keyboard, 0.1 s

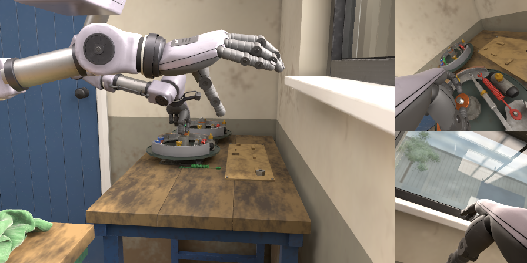R 76 36 574, 72 67 18, 69 -68 -25, 96, tips 15 -12 123, 26 105 124, 5 106 125, -16 106 122, -40 102 103. L -51 257 1290, 0 100 0, -12 0 -99, 17, tips 15 -24 108, 23 -67 109, 5 -45 63, -12 -43 56, -28 -40 51. Base. Camera 346, 0 19 98, 100 0 0

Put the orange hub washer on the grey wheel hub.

L> a1 f2 x15
